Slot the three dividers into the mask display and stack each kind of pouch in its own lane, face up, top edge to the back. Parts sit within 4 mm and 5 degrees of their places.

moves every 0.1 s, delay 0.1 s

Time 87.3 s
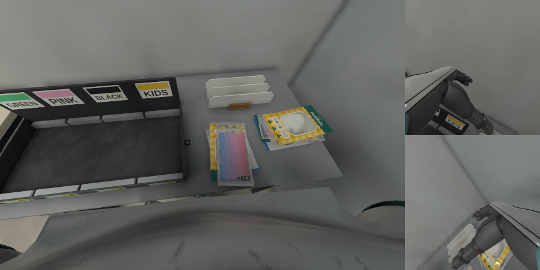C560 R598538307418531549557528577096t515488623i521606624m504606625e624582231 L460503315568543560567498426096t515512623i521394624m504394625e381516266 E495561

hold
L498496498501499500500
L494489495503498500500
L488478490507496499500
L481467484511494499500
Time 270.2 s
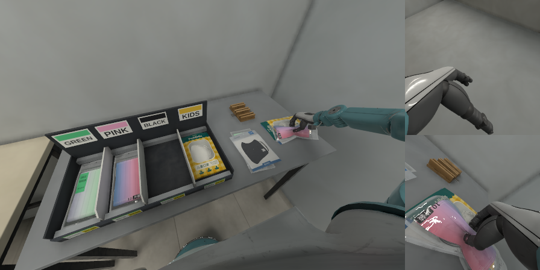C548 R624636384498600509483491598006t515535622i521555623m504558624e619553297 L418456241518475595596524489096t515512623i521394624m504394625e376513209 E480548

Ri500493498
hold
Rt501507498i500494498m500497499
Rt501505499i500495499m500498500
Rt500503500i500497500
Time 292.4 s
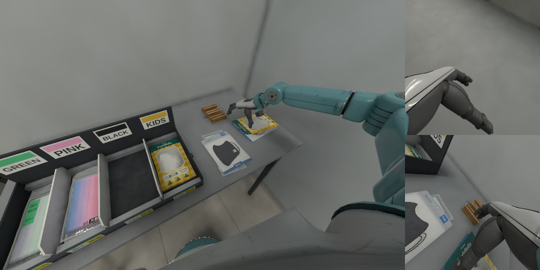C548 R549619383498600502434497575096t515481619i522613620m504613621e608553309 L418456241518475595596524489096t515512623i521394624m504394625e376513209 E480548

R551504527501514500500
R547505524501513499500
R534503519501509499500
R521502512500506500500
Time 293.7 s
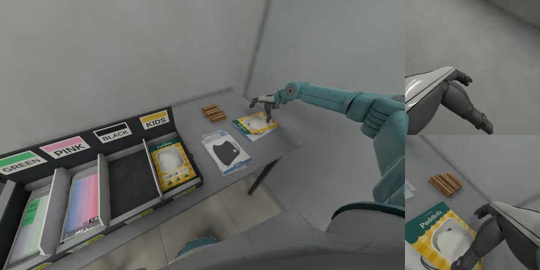C547 R576625398499600503457497590096t515481619i522613620m504613621e607555310 L418456241518475595596524489096t515512623i521394624m504394625e376513209 E480548

R499532502499502499500
R500529501499502499500
R499522500
R499515500
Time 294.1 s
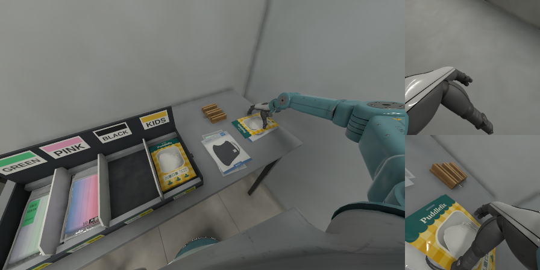C548 R576636398500600501459499591096t515481619i522613620m504613621e603560312 L418456241518476595596524489096t515512623i521394624m504394625e376513209 E480548

R500510501
R500505500
Ri500501500
Rt500503501i499499500m500499500
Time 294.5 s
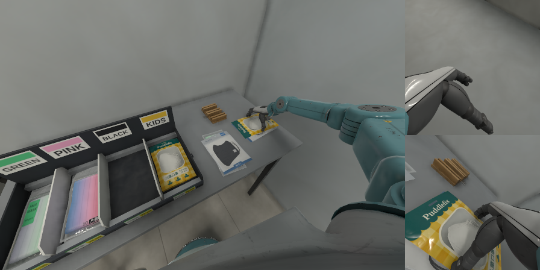C548 R576639398500600501459499591096t515481619i522613620m504613621e601563312 L418456241518475595596524489096t515512623i521394624m504394625e376513209 E480548

Rt500507503i499496502m500497501
hold
hold
Ri500498501
Rt501500500i500499500m500499501
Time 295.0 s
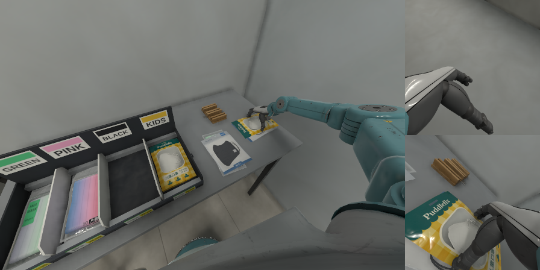C548 R576639398500600501459499591096t515487621i521610621m504611622e602562312 L418456241518475595596524489096t515512623i521394624m504394625e376513209 E480548

Rt500498500
Rt500502501i500498501m500498501
R500499500t500509502i500494502m500496501
R500498500t500515503i500491503m500494501
R500498500t500513503i500492503m500494502
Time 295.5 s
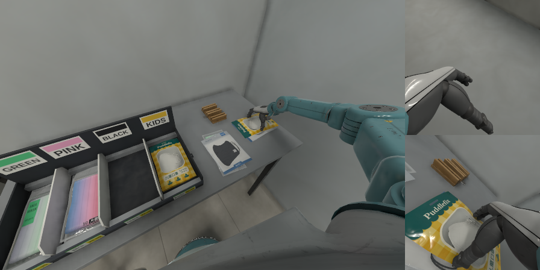C548 R576639398500600501459499591096t515494623i521604623m504607624e602562312 L418456241518475595596524489096t515512623i521394624m504394625e376513209 E480548

R500498501t500518503i500484504m500485502
Rt501518502i500484503m500485501
R500500500
Rt500510500i500492500m500494500
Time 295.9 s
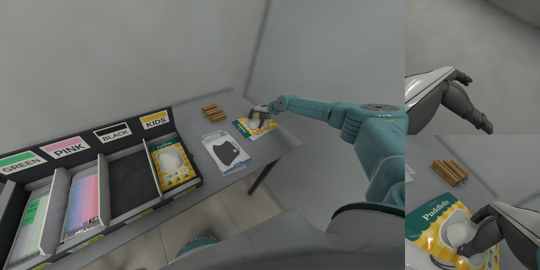C548 R576638398500600501459499591065t516511626i521588627m504592625e602562312 L418456241518475595596524489096t515512623i521394624m504394625e376513209 E480548

Rt500508499i500494499m500495500
Rt500507499i500494499m500495500
Rt501508498i500494499m500494499
Rt501512497i500490498m500490499
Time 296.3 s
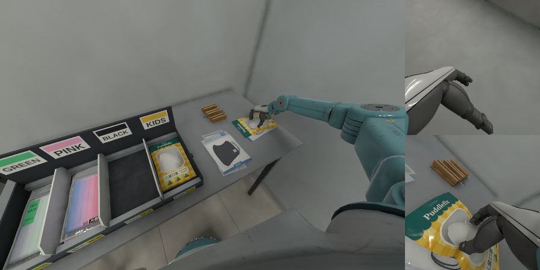C547 R576638398500600502459498591053t516516625i520582626m504587625e602562312 L418456241518475595596524489096t515512623i521394624m504394625e376513209 E480548

Rt501514497i500488498m500489499
Rt500513497i500488498m500489499
Rt500511498i500489499m500491500
Rt500510498i500490499m500493500
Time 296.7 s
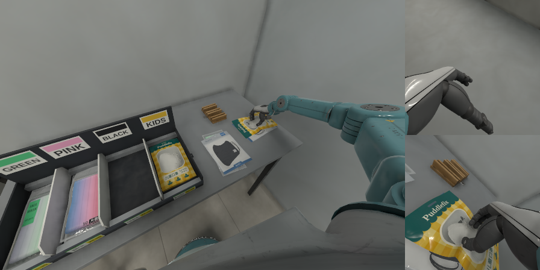C548 R576638398500600502459498591033t516527623i520574624m504575624e602562312 L418456241518475595596524489096t515512623i521394624m504394625e376513209 E480548

Rt501509498i500491499m500494500
Rt501509498i500491498m500494499
Rt501509498i500491498m500494499
hold
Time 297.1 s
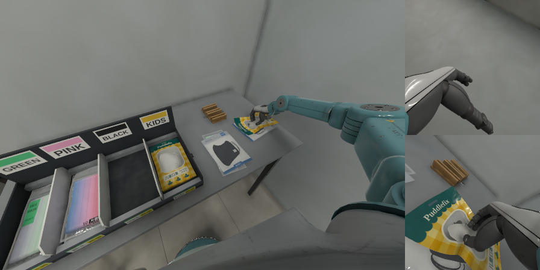C548 R576638398500600502459498591019t516533622i521566624m505567624e602562312 L418456241518475595596524489096t515512623i521394624m504394625e376513209 E480548

Rt501508498i500493499m500496500
Rt501508498i500493499m500496500
Ri500493499
Rt500508498i500492498m500495499
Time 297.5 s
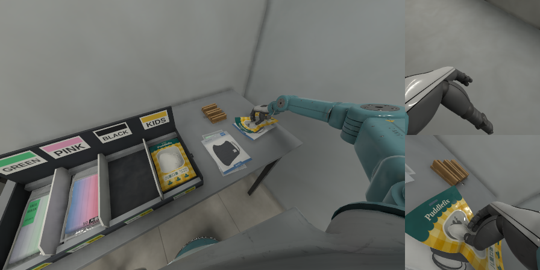C547 R576638398500600502459498591014t516536622i521564624m505565624e602562312 L418456241518475595596524489096t515512623i521394624m504394625e376513209 E480548

Rt500508498
Rt501508498i500493498m500496499
Rt501508497i500493498m500496499
Rt501508498
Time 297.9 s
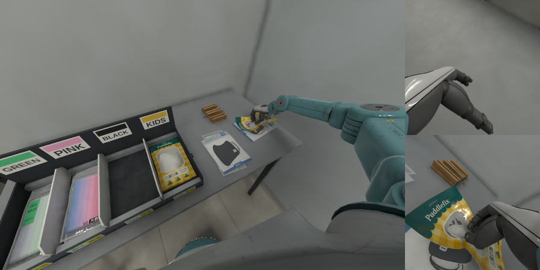C547 R576638398500600502459498591008t516538622i521561624m505561624e602562312 L418456241518475595596524489096t515512623i521394624m504394625e376513209 E480548

R500499500i500493499
R500496500t501507498m500498500e501494500
R500489500i500493498
R500480500t501504499i500495498m500499500
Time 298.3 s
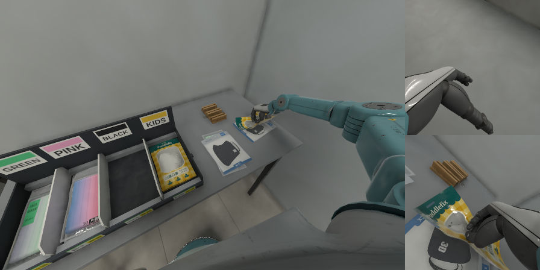C548 R576636398500600502459498591002t516542621i521558624m505558623e602561312 L418456241518475595596524489096t515512623i521394624m504394625e376513209 E480548

R500469500499500500500t500501500i500497499
R500461500t499489504i500505502m499504502
R500464500499501500500i500507503
R500475500i500505502
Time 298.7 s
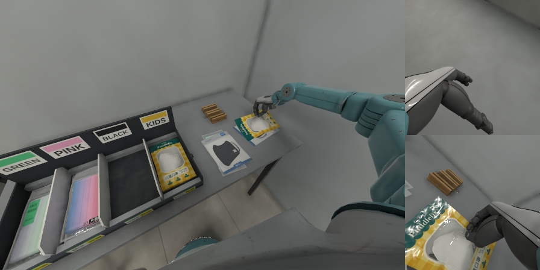C547 R576621398500600501459499591010t515536624i521560625m504560625e607554310 L418456241518475595596524489096t515512623i521394624m504394625e376513209 E480548

R500488500
hold
hold
R501502499t500498500i500501500m500502500
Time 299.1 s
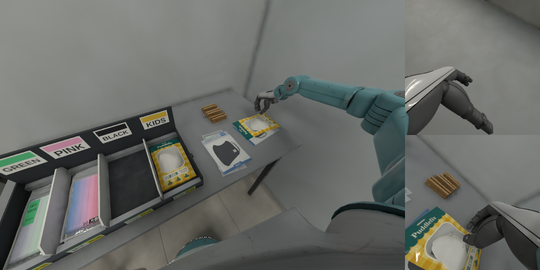C548 R576618398500600500460500592014t515532624i521562625m504561625e607552310 L418456241518475595596524489096t515512623i521394624m504394625e376513209 E480548

R503505498501499500500t500492500i500507500m500507500
R505509498502498501500t500487500i500512500m500512500
R506511497502498501500t500484500i500516500m500515500
R506510497502498501500t500483500i500517500m500516500
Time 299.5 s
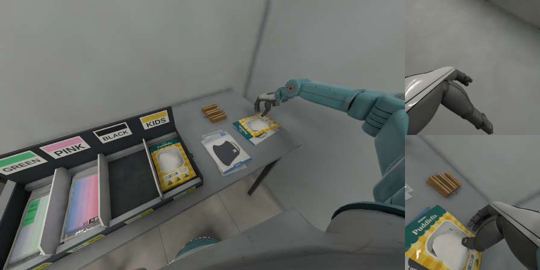C548 R578621397499600502458498591038t515521625i521573626m504573625e608554309 L418456241518475595596524489096t515512623i521394624m504394625e376513209 E480548

R504506498t500482500i500518500m500518500
R502503499t500482500i500518500m500518500
R500501500t500482500i500518500m500518500
Rt500482498i500516498m501518499
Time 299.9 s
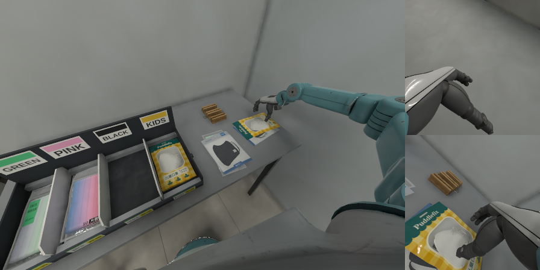C548 R579623397498600503457496590084t515498625i521597626m504596626e609555308 L418456241518475595596524489096t515512623i521394624m504394625e376513209 E480548

Rt500483494i500516494m501518496
Ri500510495
Ri500508496m500506497
hold
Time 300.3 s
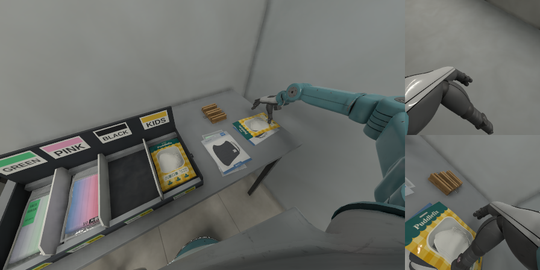C548 R579623397498600503457496590096t515482620i521610623m504613622e609555308 L418456241518475595596524489096t515512623i521394624m504394625e376513209 E480548

Ri500506497
hold
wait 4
R499508499
R498516499
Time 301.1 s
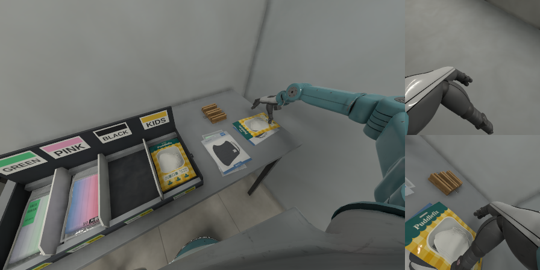C548 R579624397498600503457496590096t515481619i521612622m504613621e609555308 L418456241518475595596524489096t515512623i521394624m504394625e376513209 E480548

R497525498500499500500
R497530498
R497528498
R499521499
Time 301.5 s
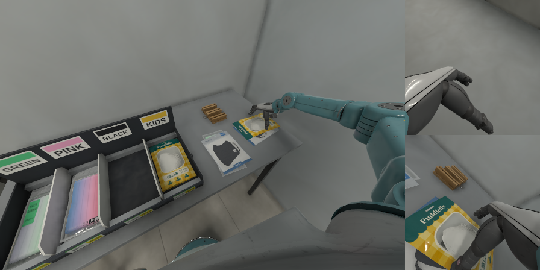C548 R577636396498600503456496590096t515481619i521612622m504613621e606560309 L418456241518476595596524489096t515512623i521394624m504394625e376513209 E480548

R500514500
R500509500
R500504500
hold
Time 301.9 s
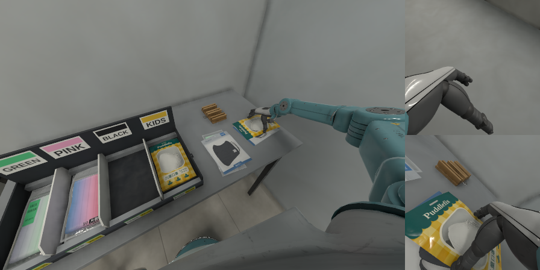C548 R577640396498600503456496590096t515481619i521612622m504613621e604563310 L418456241518475595596524489096t515512623i521394624m504394625e376513209 E480548

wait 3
Rt500502501i500496501m500498501
Rt500508504i500487504m500492504
R500499500t500511505i500484503m500488504
R500498500t500511504i500488501m500489503
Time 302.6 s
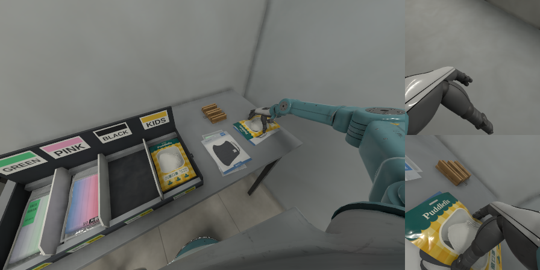C548 R577640396498600504456496590096t515486622i521599626m504606625e605563310 L418456241518475595596524489096t515512623i521394624m504394625e376513209 E480548

R500498500t500510502i500492499m500490500
R500499500t500509501i500491499m500488500
Rt500506501i500489500m500488500
R500500500t500507500i500487500m500487500
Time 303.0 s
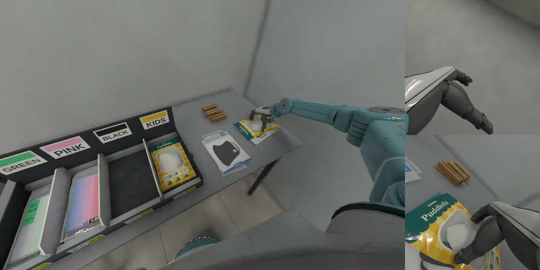C548 R577639396498600503456496590082t515495624i521590625m504594625e605562310 L418456241518475595596524489096t515512623i521394624m504394625e376513209 E480548

Rt500511500i500487500m500488500
Rt500513500i500488500m500488500
Rt500514500i500488500m500488500
Rt500514500i500488500m500488500
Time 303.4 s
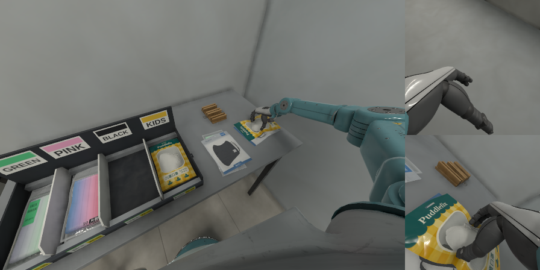C548 R577639396498600503456496590056t515505624i521575626m505578625e605562310 L418456241518475595596524489096t515512623i521394624m504394625e376513209 E480548

Rt500513500i500487500m500488500
Rt501513501i500494500m500488500
Rt501512500i500493499m500494499
Rt501499500m500494499
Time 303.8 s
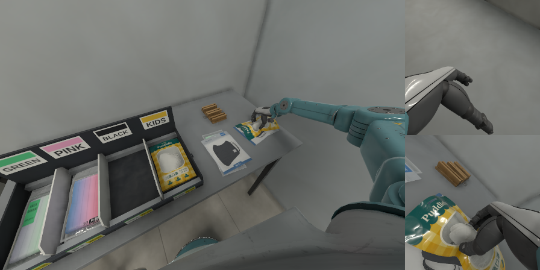C547 R577639396498600503456496590036t515515625i521565626m505567626e605562310 L418456241518475595596524489096t515512623i521394624m504394625e376513209 E480548

Rt500506499i500492499
Rt501513497i500490497m500494498
Rt501521496i500488496m500493497
Rt501519497i500489497m500493498
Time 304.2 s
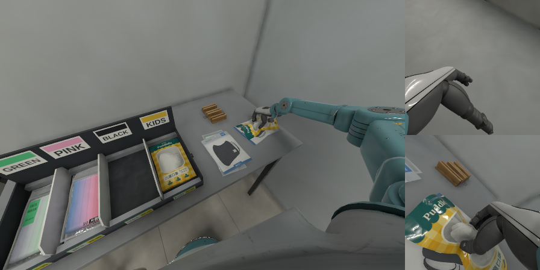C548 R577639396498600503456496590019t515524623i521556623m505561624e605562310 L418456241518475595596524489096t515512623i521394624m504394625e376513209 E480548

hold
Rt501509498i499493498m500496499
Rt501509498i499493498m500495499
hold
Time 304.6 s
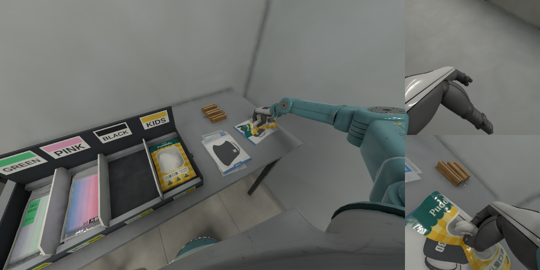C548 R577639396498600503456496590006t516532622i521550623m505556623e605562310 L418456241518475595596524489096t515512623i521394624m504394625e376513209 E480548

Rt501507499i500494499m500496500
Rt500505499i500495499m500496500
R500500500t500501500i500497500m500497500
R500498500t500501500i500498500m500498500
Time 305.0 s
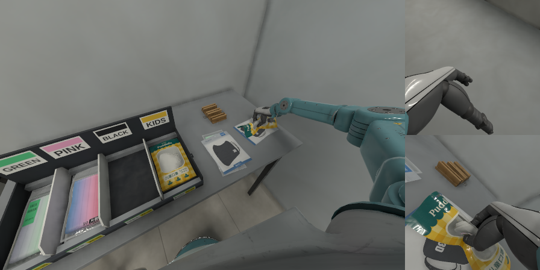C548 R577639396498600503456496590005t516531623i521549624m505554624e605562310 L418456241518475595596524489096t515512623i521394624m504394625e376513209 E480548

R500494500t500500501i500498500
R500484500i500499500m500498500
R501475500499500500500t500501500
R500466500498500499500i500498500e507481498
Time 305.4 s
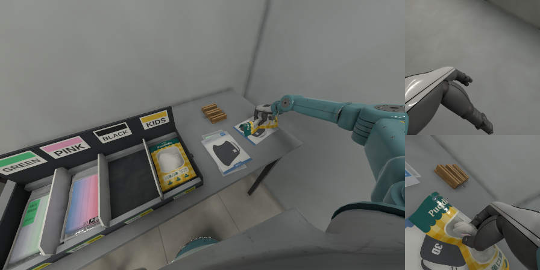C548 R577632396498600503456497590008t515528624i521550625m505553625e607559309 L418456241518475595596524489096t515512623i521394624m504394625e376513209 E480548

R500460501498500499500
R500466501498501499500
R500477500
R499489500499500500500
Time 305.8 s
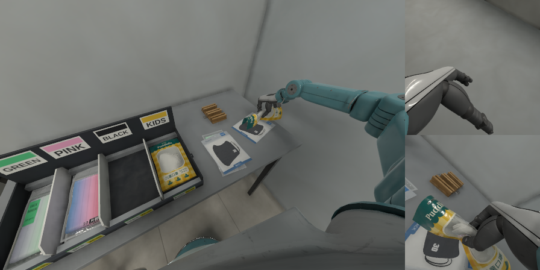C548 R577619396500600501457500590008t515528624i521549625m505552625e609553308 L418456241518475595596524489096t515512623i521394624m504394625e376513209 E480548

hold
R500500500
hold
Rt500502500
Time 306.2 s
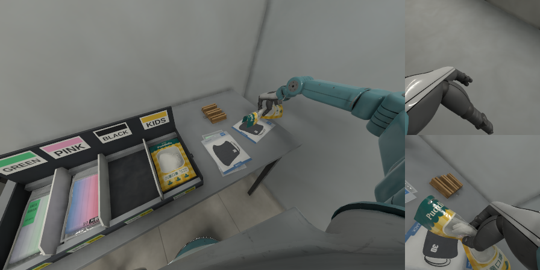C548 R577618396500600500457500590008t515528624i521549625m505552625e609552308 L418456241518475595596524489096t515512623i521394624m504394625e376513209 E480548

hold
hold
Rm499498501
Rm499498500
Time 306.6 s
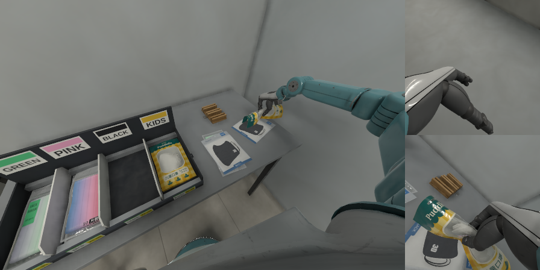C548 R577618396500600500457500590008t515527625i521549625m505552625e609552308 L418456241518475595596524489096t515512623i521394624m504394625e376513209 E480548

Rm500498500
Rt500503499i500498499
hold
Rt500503500
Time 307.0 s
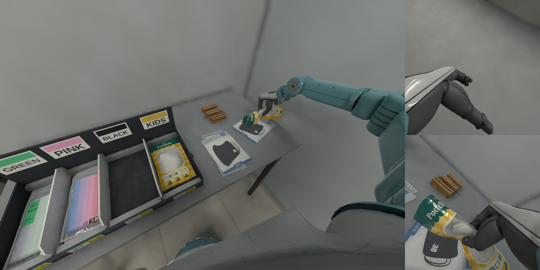C548 R577618396500600500457500590007t515528624i521548625m504551626e609552308 L418456241518475595596524489096t515512623i521394624m504394625e376513209 E480548

hold
hold
hold
Rt500503499m500498499
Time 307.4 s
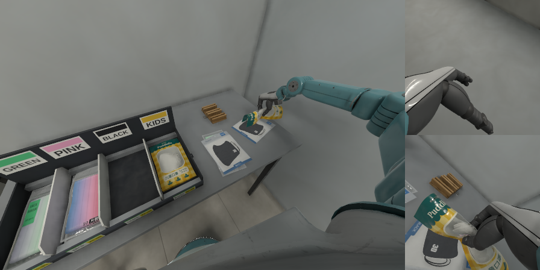C548 R577618396500600500457500590007t515528625i521548625m504551626e609552308 L418456241518475595596524489096t515512623i521394624m504394625e376513209 E480548

hold
hold
hold
R499499500
R493498497500503500500
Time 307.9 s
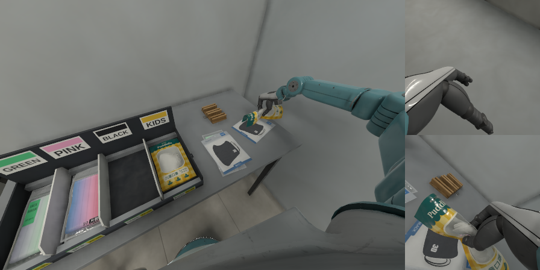C548 R577618396500600500457500590006t515528625i521548625m504551625e609552308 L418456241518475595596524489096t515512623i521394624m504394625e376513209 E480548

R485496492500506500500
R472494484500511499500
R460491477499516499500
R452488473500519500500
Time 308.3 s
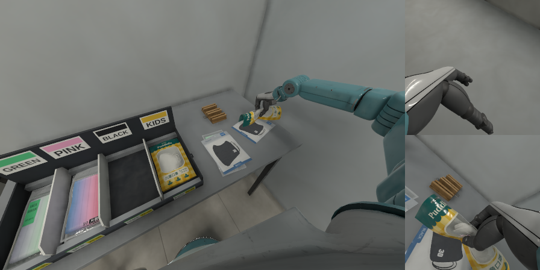C548 R571616392501600500465500594006t515528625i521548625m504551625e611551307 L418456241518475595596524489096t515512623i521394624m504394625e376513209 E480548

R449487472500521501500
R448486472500521501500e483498516
R448486472500521500500m500499500e475498522
R448486472500522500500e467500526
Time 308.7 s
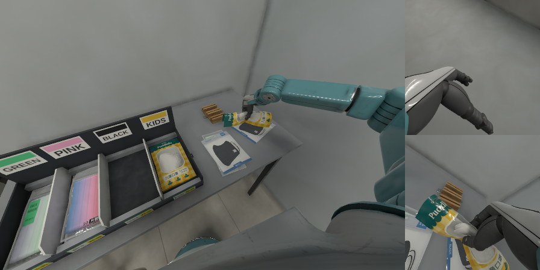C548 R546610378500600500497500600006t515528625i521548625m504551625e605550312 L418456241517475595596524489096t515512623i521394624m504394625e376513209 E480548

R448486471500522500500e460500528
R448485471500521500500e452499528
R448486471499521500500e446500526
R448488471499521500500e439500523
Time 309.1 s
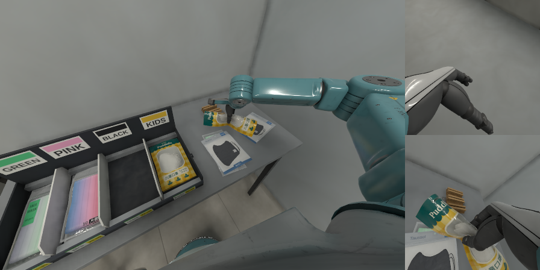C548 R527605367500600500525500597006t515528625i521548625m504551626e591549321 L418456241517475595596524489096t515512623i521394624m504394625e376513209 E480548

R447490471500521500500e433495519
R447492471500521500500e430483513
R447494470499521500500e428474505
R447495470499521500500e426471496
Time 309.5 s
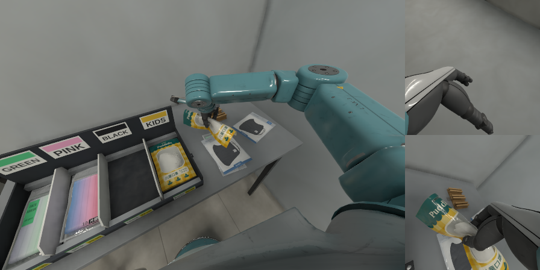C548 R501599352500600500557500582006t515528625i521548625m504551626e555543329 L418456241517476595596524489096t515512623i521394624m504394625e376513209 E480548

R447498470500520500500e427473488
R447500471500520500500e429481481
R449503472500519500500e435498477
R456510476500516500500e450519478
